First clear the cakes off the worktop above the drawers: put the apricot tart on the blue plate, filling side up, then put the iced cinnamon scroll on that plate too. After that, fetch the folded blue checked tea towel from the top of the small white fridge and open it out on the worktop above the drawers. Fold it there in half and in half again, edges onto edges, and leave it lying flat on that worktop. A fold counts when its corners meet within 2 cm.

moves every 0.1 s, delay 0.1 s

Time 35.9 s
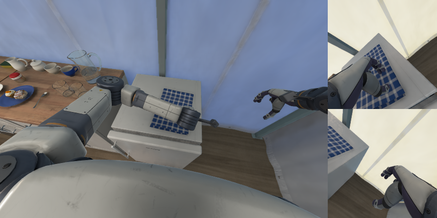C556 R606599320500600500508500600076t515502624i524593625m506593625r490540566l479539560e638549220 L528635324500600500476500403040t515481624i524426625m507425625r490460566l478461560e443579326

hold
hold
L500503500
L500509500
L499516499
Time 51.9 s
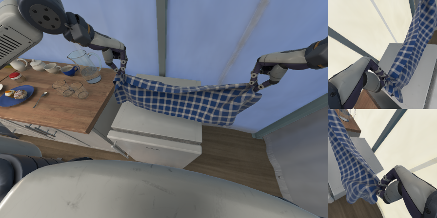C556 R573564321501600500465500594000t516530624i523545624m506543623r490543556l478542551e637546244 L455564341500600501430500428000t515467625i524454624m506451625r490457556l478458551e368544288

hold
hold
hold
hold
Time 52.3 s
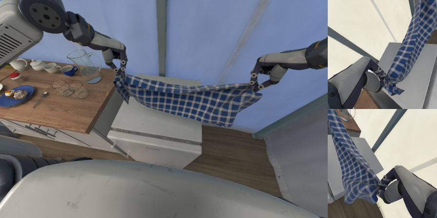C556 R573564321501600500465500594000t516530624i523545624m506543623r490543556l478542551e637545244 L455564340499600500430499428000t515467625i524454624m506451625r490457556l478458551e368544289

R502501500 L498500501
R505501499 L495500501
R507500499 L494500501
R507499499 L494500501
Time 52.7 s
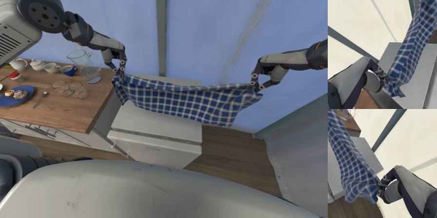C556 R574565321501600500465500594000t516530624i523545624m506543623r490543556l478542551e637546243 L453564341499600500430499428000t515467625i524454624m506451625r490457556l478458551e368544288

R506500499 L494500501
R506500499 L493500501
R506500499 L493500501
R507499499 L493500501
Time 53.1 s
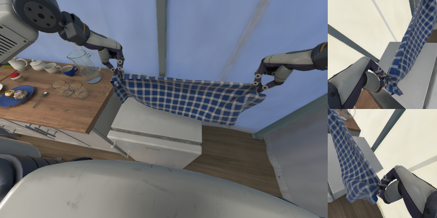C556 R577565320501600500465500594000t516530624i523545624m506543623r490543556l478542551e637546241 L451564341499600500430499428000t515467625i524454624m506451625r490457556l478458551e367545286

R499500500 L502500500
hold
L503500500
hold
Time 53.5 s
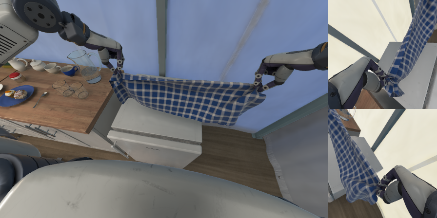C556 R577565320501600500465500594000t516530624i523545624m506543623r490543556l478542551e637546241 L451564341499600500430499428000t515467625i524454624m506451625r490457556l478458551e367545286

hold
hold
hold
hold
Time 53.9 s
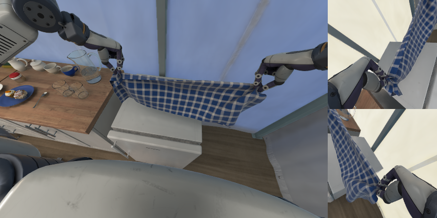C556 R577565320501600500465500594000t516530624i523545624m506543623r490543556l478542551e637546240 L451564341499600500430499428000t515467625i524454624m506451625r490457556l478458551e367545286

hold
B500503500
B500508500
B500514500
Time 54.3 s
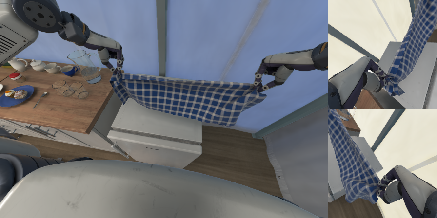C556 R577565320500600500465500594000t516530624i523545624m506543623r490543556l478542551e637546240 L451564341499600500430499428000t515467625i524454624m506451625r490457556l478458551e367545286

R497499500 B500520500
B500526500
B500532500
B500538500
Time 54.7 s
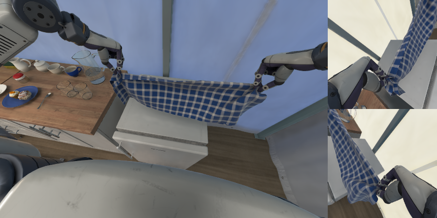C556 R577565320500600500465500594000t516530624i523545624m506543623r490543556l478542551e639546240 L451564341499600500430499428000t515467625i524454624m506451625r490457556l478458551e368545286

B500542501
B500547501
B500551500
B500557500
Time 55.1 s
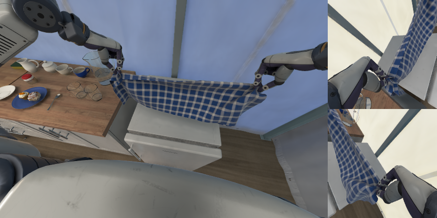C556 R577565320500600500465500594000t516530624i523545624m506543623r490543556l478542551e637546240 L451564341499600500430499428000t515467625i524454624m506451625r490457556l478458551e367545286

B500560500
B500564501
B500566501
B500569500
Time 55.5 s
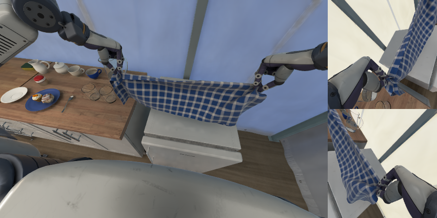C556 R577565320500600500465500594000t516530624i523545624m506543623r490543556l478542551e641546240 L451564341499600500430499428000t515467625i524454624m506451625r490457556l478458551e371545286

B501570500
B501572500
B500574501
B500575501
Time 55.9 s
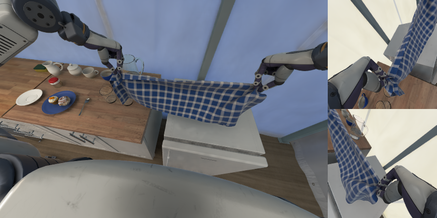C556 R576565320500600500465500594000t516530624i523545624m506543623r490543556l478542551e641546240 L451564341499600500430499428000t515467625i524454624m506451625r490457556l478458551e371545285

B500575501
L500500500 B500575500
B501572500
B501570500
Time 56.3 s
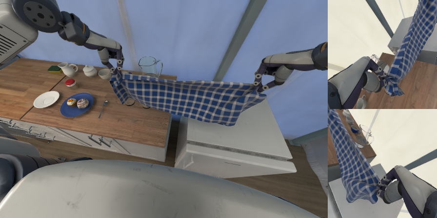C556 R577564320501600500465500594000t516530624i523545624m506543623r490543556l478542551e641546240 L451564341499600500430499428000t515467625i524454624m506451625r490457556l478458551e371545285

B500569501
B500568501
B500565500
B500561500
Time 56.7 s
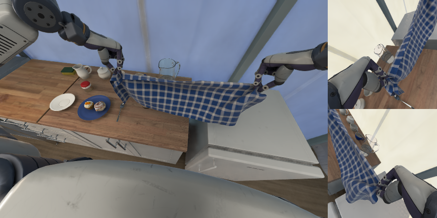C556 R577565320501600500465500594000t516530624i523545624m506543623r490543556l478542551e641546240 L451564341499600500430499428000t515467625i524454624m506451625r490457556l478458551e371545286

B501557500
B501552501
B500548500
B500543500
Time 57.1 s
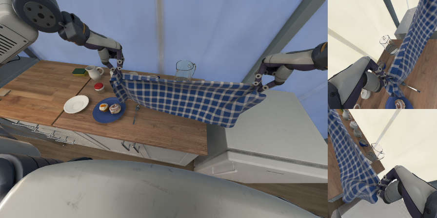C556 R577565320501600500465500594000t516530624i523545624m506543623r490543556l478542551e640546240 L451564341499600500430499428000t515467625i524454624m506451625r490457556l478458551e370545285

B500538500
B500532501
B501527500
B501522500
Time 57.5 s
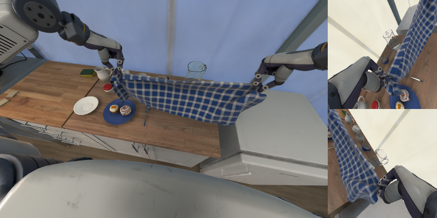C556 R577564320501600500465500594000t516530624i523545624m506543623r490543556l478542551e638546241 L451564341500600500430499428000t515467625i524454624m506451625r490457556l478458551e368545286

B500516500
B499509500
B500504500
B501504500
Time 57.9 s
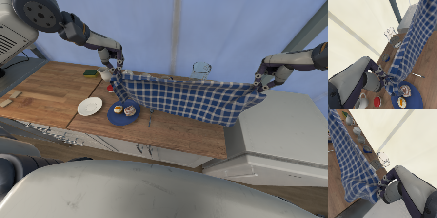C556 R577564320501600500465500594000t516530624i523545624m506543623r490543556l478542551e638546240 L451564341500600500430499428000t515467625i524454624m506451625r490457556l478458551e368545286

B500508500
B500515500
B500522500
B500528501
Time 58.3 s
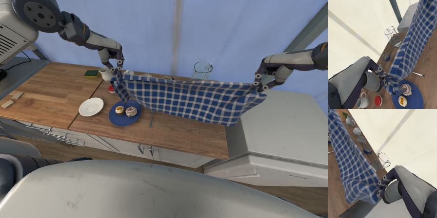C556 R576565320500600500465500594000t516530624i523545624m506543623r490543556l478542551e637546240 L451564341499600500430499428000t515467625i524454624m506451625r490457556l478458551e367545286

B500534501
B500539500
B501544500
B501549500
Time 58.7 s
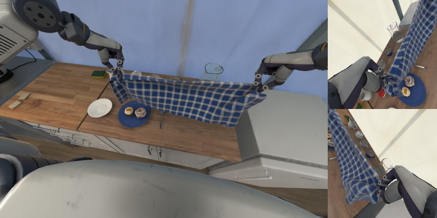C556 R577565320500600500465500594000t516530624i523545624m506543623r490543556l478542551e637546240 L451564341499600500430499428000t515467625i524454624m506451625r490457556l478458551e367545286

B500552501
B500557501
B501561500
B501565500
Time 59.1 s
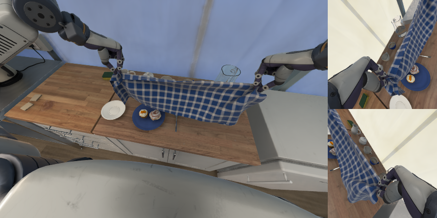C556 R577565320500600500465500594000t516530624i523545624m506543623r490543556l478542551e640546240 L451564341499600500430499428000t515467625i524454624m506451625r490457556l478458551e370545286

B501567501
B501569501
B500571500
B501573500
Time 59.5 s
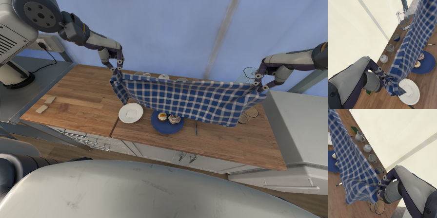C556 R577565320500600500465500594000t516530624i523545624m506543623r490543556l478542551e641546240 L451564341499600500430499428000t515467625i524454624m506451625r490457556l478458551e371545285

B502573501
B501574501
B500575501
B501575500
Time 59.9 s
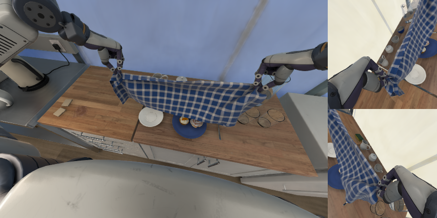C556 R577565320501600500465500594000t516530624i523545624m506543623r490543556l478542551e641546239 L451564341499600500430499428000t515467625i524454624m506451625r490457556l478458551e371545285

B502573500
B501570501
B500569501
B501566500
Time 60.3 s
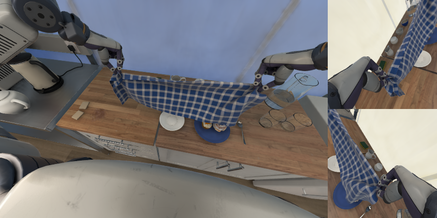C556 R577565320501600500465500594000t516530624i523545624m506543623r490543556l478542551e641546239 L451564341499600500430499428000t515467625i524454624m506451625r490457556l478458551e371545285

B502562500
B501560501
B500556501
B501551500
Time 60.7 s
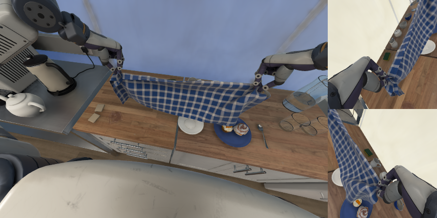C556 R577565320501600500465500594000t516530624i523545624m506543623r490543556l478542551e637546240 L451564341499600500430499428000t515467625i524454624m506451625r490457556l478458551e367545286

B501547500
B501542500
B501536501
B500531501
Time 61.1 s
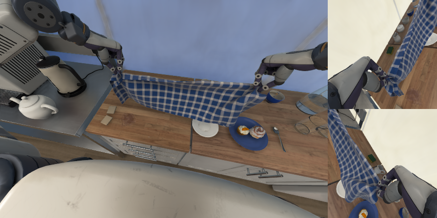C556 R577564320501600500465500594000t516530624i523545624m506543623r490543556l478542551e638546240 L451564341500600500430499428000t515467625i524454624m506451625r490457556l478458551e368545286

B500525500
B501519500
B501513500
B500507500
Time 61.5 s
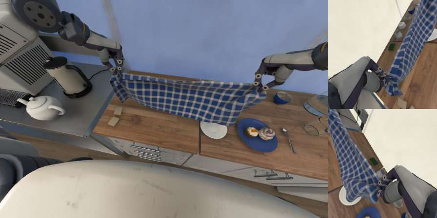C556 R577564320501600500465500594000t516530624i523545624m506543623r490543556l478542551e638546241 L451564341500600500430499428000t515467625i524454624m506451625r490457556l478458551e368545286

hold
hold
hold
hold
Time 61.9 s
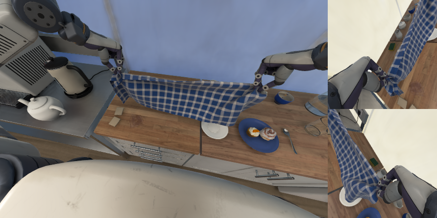C556 R577565320501600500465500594000t516530624i523545624m506543623r490543556l478542551e637546241 L451564341499600500430499428000t515467625i524454624m506451625r490457556l478458551e367545286

hold
hold
hold
hold
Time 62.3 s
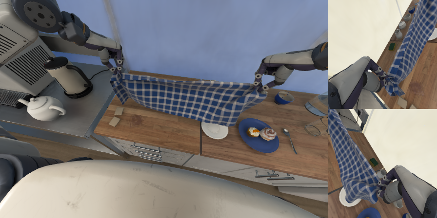C556 R577565320501600500465500594000t516530624i523545624m506543623r490543556l478542551e637546240 L451564341499600500430499428000t515467625i524454624m506451625r490457556l478458551e367545286

hold
hold
hold
hold
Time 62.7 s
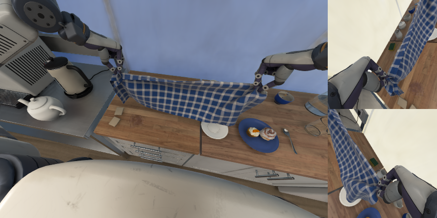C556 R577565320501600500465500594000t516530624i523545624m506543623r490543556l478542551e637546240 L451564341499600500430499428000t515467625i524454624m506451625r490457556l478458551e367545286

hold
hold
hold
hold
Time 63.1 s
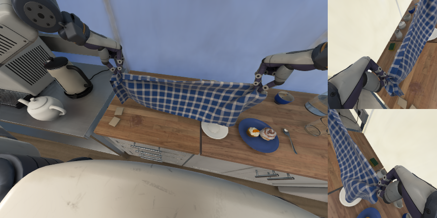C556 R577565320501600500465500594000t516530624i523545624m506543623r490543556l478542551e637546240 L451564341499600500430499428000t515467625i524454624m506451625r490457556l478458551e367545286

hold
hold
hold
hold
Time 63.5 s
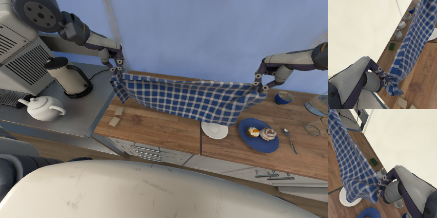C556 R577565320501600500465500594000t516530624i523545624m506543623r490543556l478542551e637546240 L451564341499600500430499428000t515467625i524454624m506451625r490457556l478458551e367545286

hold
hold
hold
hold
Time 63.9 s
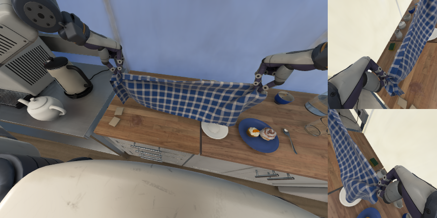C556 R577565320501600500465500594000t516530624i523545624m506543623r490543556l478542551e637546240 L451564341499600500430499428000t515467625i524454624m506451625r490457556l478458551e367545286

hold
hold
hold
R492504501 L492504504
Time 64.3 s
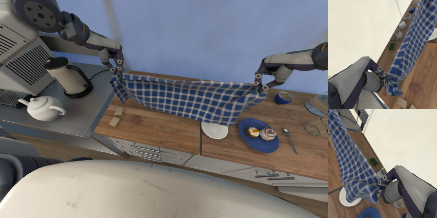C556 R577565320501600500465500594000t516530624i523545624m506543623r490543556l478542551e637546240 L451564341499600500430499428000t515467625i524454624m506451625r490457556l478458551e367545286

R482508502500501500500 L484509508500499500500
R469514504500502500500 L472515513
R460518506500503500500 L464518517500498500500
R453522507500503500500 L457522520
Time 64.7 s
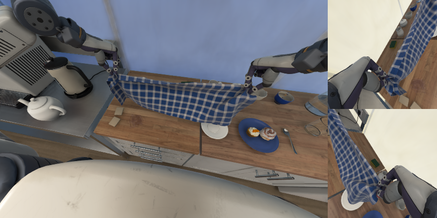C556 R568568321500600500467500594000t516530624i523545624m506543623r490543556l478542551e636546245 L444568345499600500431499428000t515467625i524454624m506451625r490457556l478458551e365546283

R450524507500503500500 L455524522500498500500
R449525507500503500500 L454525523501498500500
R451525508500504500500e477505549 L456525523501497500500
R458529510 L462529522
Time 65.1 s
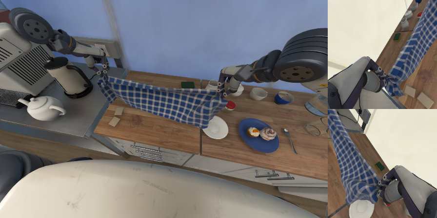C556 R549578324501600500471500596000t516530624i523545624m506543623r490543556l478542551e631549263 L426578353500600500433500426000t515467625i524454624m506451625r490457556l478458551e362548274

R467533512500502501500 L471534522500498500500
R481538514500502501500 L483538521
R493539516 L495539520
R502539518 L503538519
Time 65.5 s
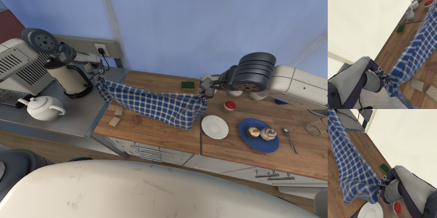C556 R538589328500600500474500597000t516530624i523545624m506543623r490543556l478542551e623553276 L416589361500600499435499424000t515467625i524454624m506451625r490457556l478458551e361549272

R506537520 L506537520
R507536522 L506535522e508506520
R507535524 L506534524
R508533527 L507532527501500500500
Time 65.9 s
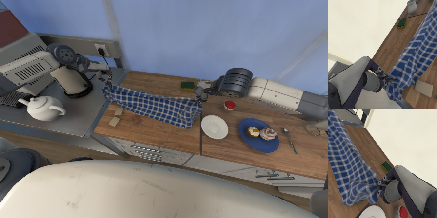C556 R539606337500600500475500597000t516530624i523545624m506543623r490543556l478542551e621561277 L418606370500600499435499424000t515467625i524454624m506451625r490457556l478458551e364553279

R508531528 L508532528
R508530529 L509531529
R508530529 L509530529
R508529529 L509529529
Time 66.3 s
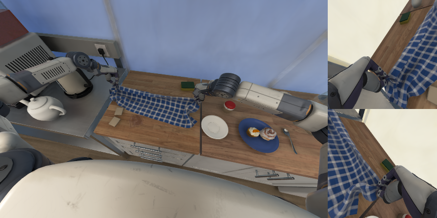C556 R542618348500600499475500597000t516530624i523545624m506543623r490543556l478542551e619567278 L421618381500600500435500424000t515467625i524454624m506451625r490457556l478458551e369557290

R509529528 L508529528
R508526527 L508526528
R508525526 L507525526
R507521525 L507521525
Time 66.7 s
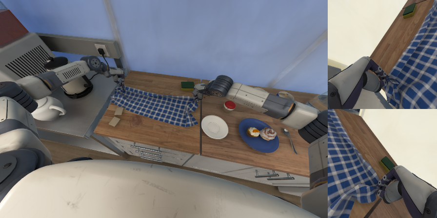C556 R545630359500600499475501597000t516530624i523545624m506543623r490543556l478542551e615571281 L424629392500600500435500424000t515467625i524454624m506451625r490457556l478458551e378563300

R507519524 L507520523
R506517522 L507517523e524509519
R506516521 L506516521
R505513518 L505512519
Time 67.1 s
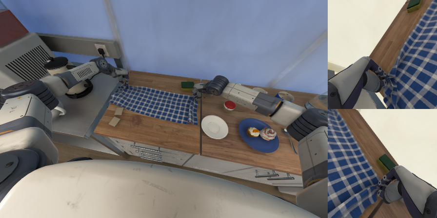C556 R548637368500600499475500597000t516530624i523545624m506543623r490543556l478542551e611574285 L426637402500600500435500424000t515467625i524454624m506451625r490457556l478458551e387569308

R505510515 L504510515
R503506509 L502506509
L501504503
hold
